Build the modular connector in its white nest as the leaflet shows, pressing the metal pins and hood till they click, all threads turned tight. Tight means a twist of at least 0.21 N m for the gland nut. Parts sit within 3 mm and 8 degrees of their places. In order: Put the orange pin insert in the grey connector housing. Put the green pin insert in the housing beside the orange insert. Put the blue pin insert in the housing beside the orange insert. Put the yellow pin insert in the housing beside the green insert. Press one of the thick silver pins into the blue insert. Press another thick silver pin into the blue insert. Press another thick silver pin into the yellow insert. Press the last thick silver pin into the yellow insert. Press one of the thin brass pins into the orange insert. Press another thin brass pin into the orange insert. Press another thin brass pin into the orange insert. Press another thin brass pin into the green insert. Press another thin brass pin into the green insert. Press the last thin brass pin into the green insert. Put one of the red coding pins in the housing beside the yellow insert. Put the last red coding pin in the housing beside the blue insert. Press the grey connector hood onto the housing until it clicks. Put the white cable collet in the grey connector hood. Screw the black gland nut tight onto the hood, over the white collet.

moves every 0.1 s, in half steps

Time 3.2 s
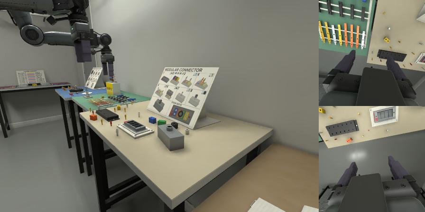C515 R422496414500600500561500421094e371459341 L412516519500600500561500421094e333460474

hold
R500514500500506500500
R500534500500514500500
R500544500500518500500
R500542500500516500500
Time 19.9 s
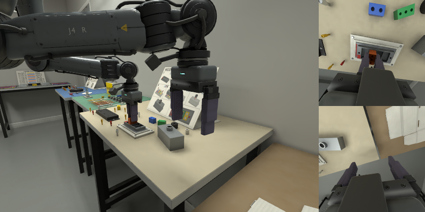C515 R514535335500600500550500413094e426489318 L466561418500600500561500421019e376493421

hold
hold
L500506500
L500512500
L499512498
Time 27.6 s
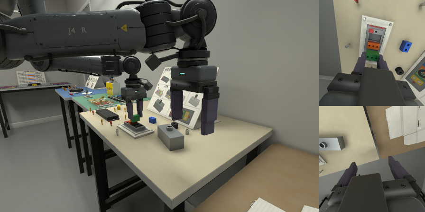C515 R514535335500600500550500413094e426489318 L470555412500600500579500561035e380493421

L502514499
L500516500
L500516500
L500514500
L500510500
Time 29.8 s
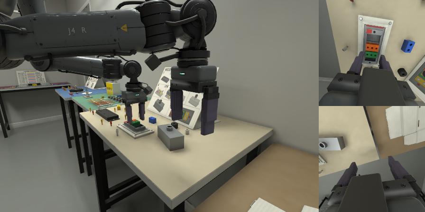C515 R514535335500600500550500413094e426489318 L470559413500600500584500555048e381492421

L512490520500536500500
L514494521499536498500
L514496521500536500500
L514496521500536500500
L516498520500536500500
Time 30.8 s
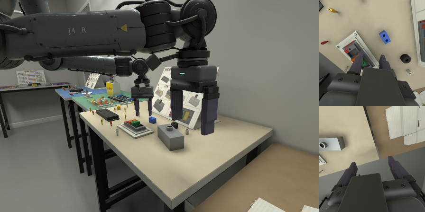C515 R514535335500600500550500413094e426489318 L478557425501600500599499488048e388492423

L514500521500536500500
L514502521500536500500
L514502521500536500500
L514502521500536500500
L512502521500536500500e521494517
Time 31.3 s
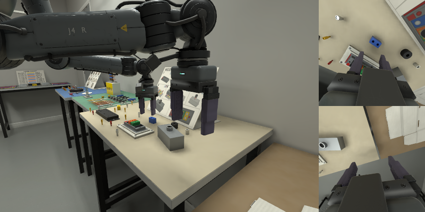C515 R514535335500600500550500413094e426489318 L482557431501600500589499455048e393491425

L512504521500536500500
L515506523500536500500
L514508519500534500500
L510508514500528500500
L505510511500524500500
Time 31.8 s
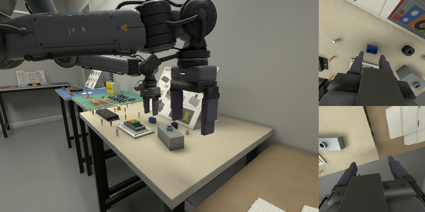C515 R514535335500600500550500413094e426489318 L486559436501600500570500428048e399489430

L504512505500516500500
L501510502500508500500
L500506500
hold
hold
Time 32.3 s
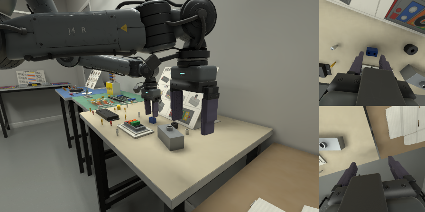C515 R514535335500600500550500413094e426489318 L486561437501600500564499423048e400488432

hold
hold
L500508500500496500500
L501516502500494500500
L501520502
L500522500500498500460
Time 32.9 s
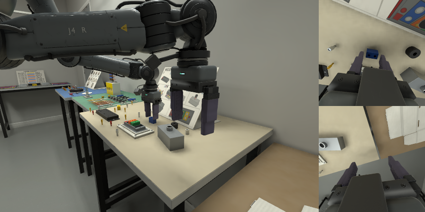C515 R514535335500600500550500413094e426489318 L486565437500600500566500425048e400488433

L500516500500500500460
L500508500500500500460
L502504499
L500502500500500500460
L500500500500500500490
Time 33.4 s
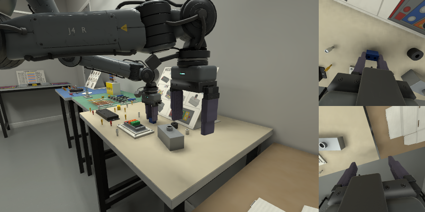C515 R514535335500600500550500413094e426489318 L486567437500600500566500425035e401488433

L499500498500500500490
L499500498500500500490
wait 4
L500488500500506500500
L500478500500512500500
L500474500500520500500
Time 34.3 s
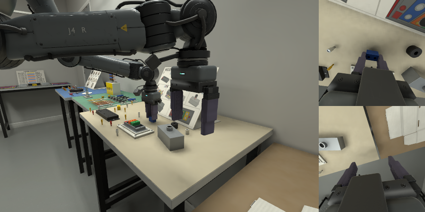C515 R514535335500600500550500413094e426489318 L486564437500600500563500422035e400488433

L498472499500528500500
L496472499500534500500
L493474498501536502500
L490474494501534502500
L487476491500534500500
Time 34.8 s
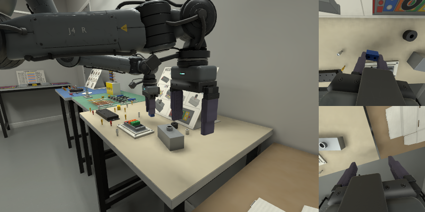C515 R514535335500600500550500413094e426489318 L485557436500600500536500407035e399489431

L483480492500536500500
L483482490501536502500
L480484489501534502500
L480486487500534500500
L476492488500536500500
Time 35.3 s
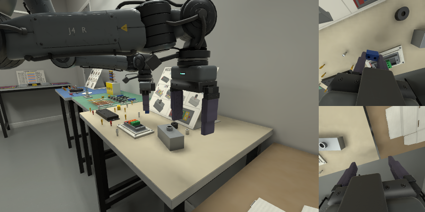C515 R514535335500600500550500413094e426489318 L479552433500600500502500400035e396490427

L475494486500536500500
L475496486500536500500
L475498486501536502500
L473500487501534502500
L475500486500534500500
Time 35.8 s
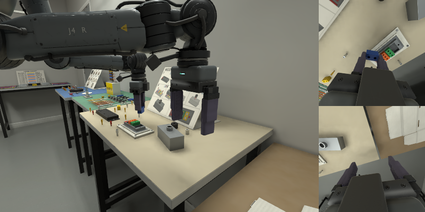C515 R514535335500600500550500413094e426489318 L472551429500600500468501405035e392491423

L475502486500536500500
L475502486500536500500e475504486
L475502486500534500500e471504487
L473504487501534502500e475502491
L476506488501534502500e478502496
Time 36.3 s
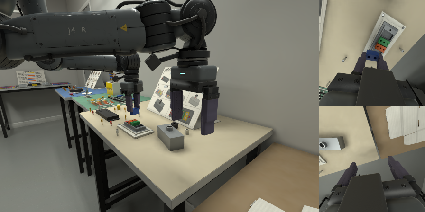C515 R514535335500600500550500413094e426489318 L465551426500600501438500421035e385492419

L478508488500534500500e479502500
L483510490500528500500e481502505
L488512493500522500500
L495512497500514500500
L500512500
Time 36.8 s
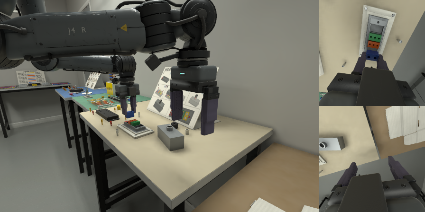C515 R514535335500600500550500413094e426489318 L461554423500600501421501438035e381492422

L500508500498502501500
L500504500
hold
hold
hold
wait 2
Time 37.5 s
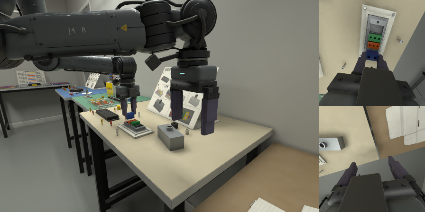C515 R514535335500600500550500413094e426489318 L461555423500600500421500439035e381492423

L501506498501500498500
L501514498501498498500
L499518502
L500518500
L500514500
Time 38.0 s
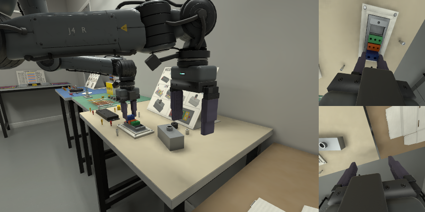C515 R514535335500600500550500413094e426489318 L461559423501600501421501438035e381492430

L500510500
L498508501
hold
L500500500
hold
hold
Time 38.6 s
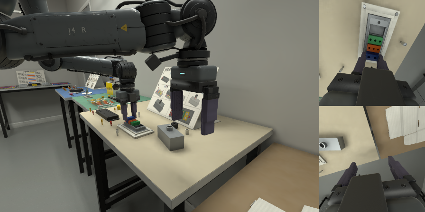C515 R514535335500600500550500413094e426489318 L461560423501600501421501438035e381492432

L500506500
L500510500
L501510502
L500508500500500500510
hold
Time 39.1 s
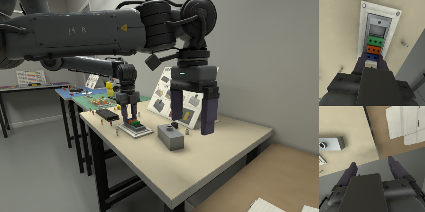C515 R514535335500600500550500413094e426489318 L461563423501600501421501438035e381491435

L500502500
hold
hold
hold
L499482504500498500503
L494466516500492500500
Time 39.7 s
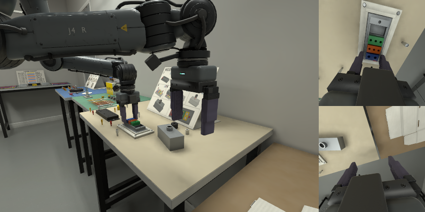C515 R514535335500600500550500413094e426489318 L461561424501600501422501438048e381492433

L481470545500480500500
L469484575500470500500
L464494593501464502500
L462498596501464502500
L464498593500464500500
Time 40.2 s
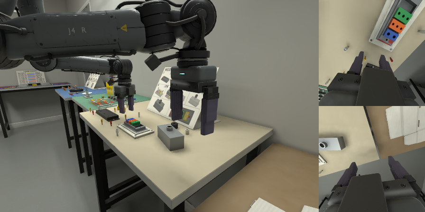C515 R514535335500600500550500413094e426489318 L454557443500600500441500419048e375493425

L462500594500464500500
L464500593500464500500
L466500593500464500500
L464498595500462500500
L464498595502462501500
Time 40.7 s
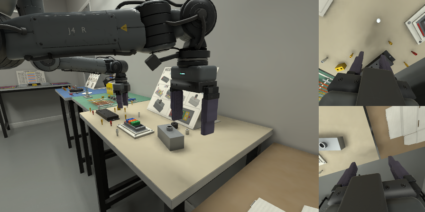C515 R514535335500600500550500413094e426489318 L443557470501600499473500404048e376493426

L464500593502464501500
L464500593500464500500
L464500593500464500500
L467504588500466500500
L471510575502470499500
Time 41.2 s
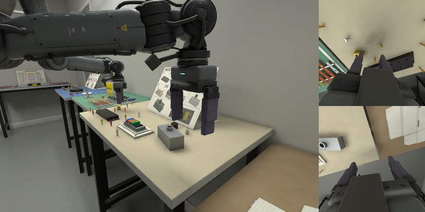C515 R514535335500600500550500413094e426489318 L434557495500600499508499400048e379492435

L477516558502476501500e484492548
L486518533500486500500e486492537
L496516514500494500500e487496520
L499512502
L498504501500498500500
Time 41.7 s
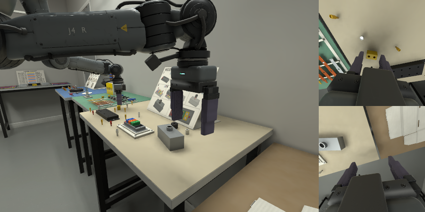C515 R514535335500600500550500413094e426489318 L430562504500600500520500402048e376490443

hold
hold
hold
hold
L497508497
L496516495502502499500
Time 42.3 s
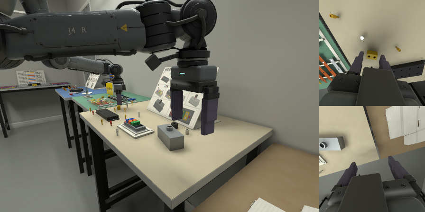C515 R514535335500600500550500413094e426489318 L430562503500600500521500402048e375490443

L497522497
L498522501500500500460
L500516500500500500460
L502508499500500500460
L500504500500500500460
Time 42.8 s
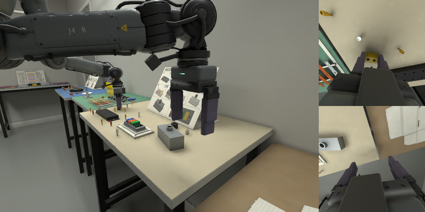C515 R514535335500600500550500413094e426489318 L430567503500600500520500402035e372490445

L501502502500500500490
L500502500500500500490
L500502500500500500490
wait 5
L499480498500504500500
L502458493500508500500
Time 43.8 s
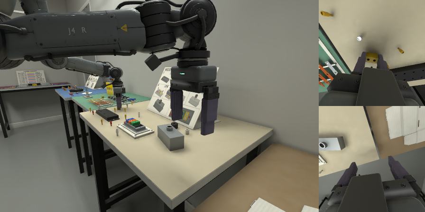C515 R514535335500600500550500413094e426489318 L430565503500600500519500402035e373490444

L512440476500516500500
L523432454500524500500
L533448431500528500500
L538472414499530502500
L541490408499530502500e504504441
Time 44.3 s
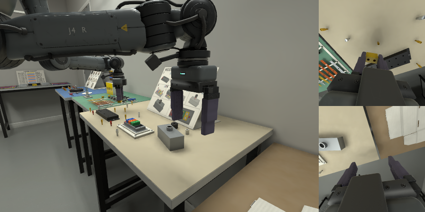C515 R514535335500600500550500413094e426489317 L436551488500600501497501400035e384492428

L544498407500528500500e487502454
L544502405500528500500
L543500407500530500500
L544500405498530501500
L544500405498528499500
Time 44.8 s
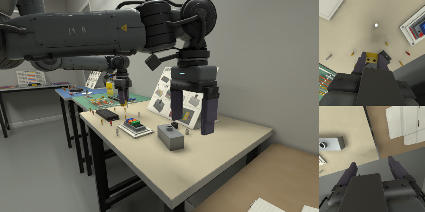C515 R514535335500600500550500413094e426489317 L448551462500600501469501405035e381492419

L544500407499528498500
L543500407500530500500
L543502407498530501500
L546500406498528501500
L544500407500528500500
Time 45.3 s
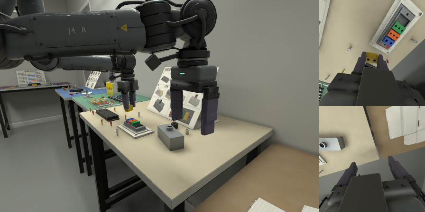C515 R514535335500600500550500413094e426489317 L460551436500600501444500417035e382492418

L543500407499530498500
L541502410498528499500
L542504411498526501500
L537508425500524500500
L526514445500520500500
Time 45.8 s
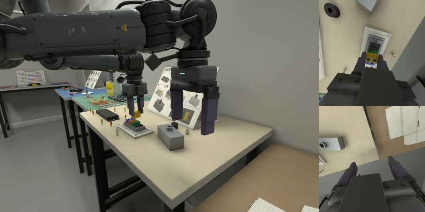C515 R514535335500600500550500413094e426489317 L472552412500600501424501434035e391491421

L512518470
L505518488499504498500
hold
L501502502
L500500500498500501500
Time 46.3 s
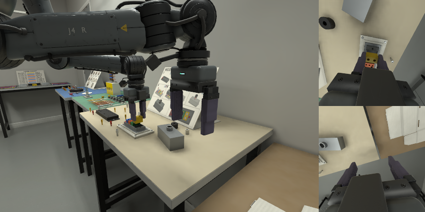C515 R514535335500600500550500413094e426489318 L474555408501600501421501439035e393490426

hold
hold
hold
hold
L500508500
L499516502
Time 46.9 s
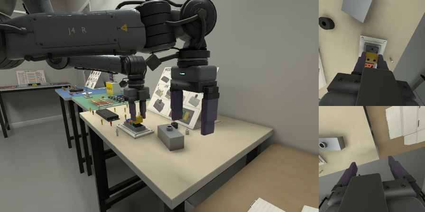C515 R514535335500600500550500413094e426489318 L473556408501600500421500439035e394490426

L499518502
L500516500
L500514500500500500500
L501512502
hold
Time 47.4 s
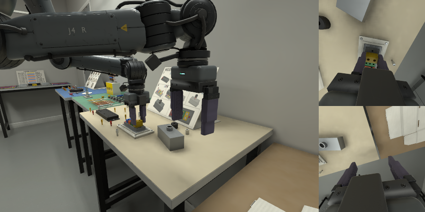C515 R514535335500600500550500413094e426489318 L473560408500600500421500439035e394490430

hold
hold
L500506500
L500512500
L500510500
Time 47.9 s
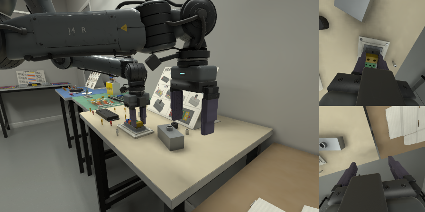C515 R514535335500600500550500413094e426489318 L473562408500600500421500439035e395490431

L500508500500500500510
hold
hold
hold
hold
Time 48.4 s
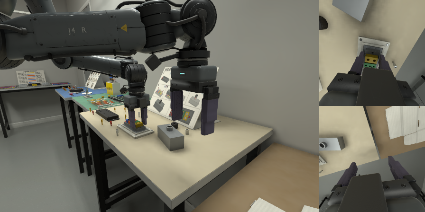C515 R514535335500600500550500413094e426489318 L473563408500600500421500439045e395490432

L500500500
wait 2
L498484499500498500477
L495470495500492500500
L480472487500482500500
L462480484500472500500
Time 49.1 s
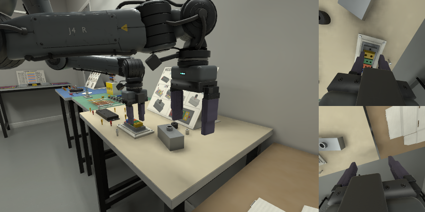C515 R514535335500600500550500413094e426489318 L470558406501600500428500431035e391491427

L451488480501466502500
L450496479501464502500
L454502476500466500500
L454506477500468500500
L460510482500472500500
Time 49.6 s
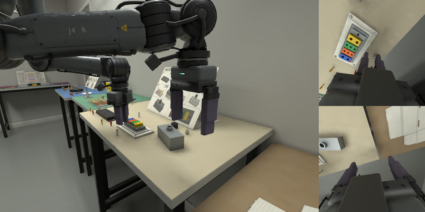C515 R514535335500600500550500413094e426489318 L457557400500600500454500411022e377493423

L471514487500478500500
L486514494500486500500
L495512497500492500500
L500508500
hold
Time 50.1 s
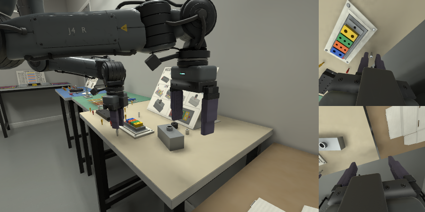C515 R514535335500600500550500413094e426489318 L454560399500600500462500407022e374493427

hold
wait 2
L500508500
L502518499499500498500
L501522502
L500522500500500500478
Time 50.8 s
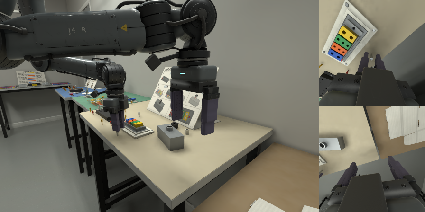C515 R514535335500600500550500413094e426489318 L454564399501600500462500407022e375492430

L500516500
L500510500
hold
hold
hold
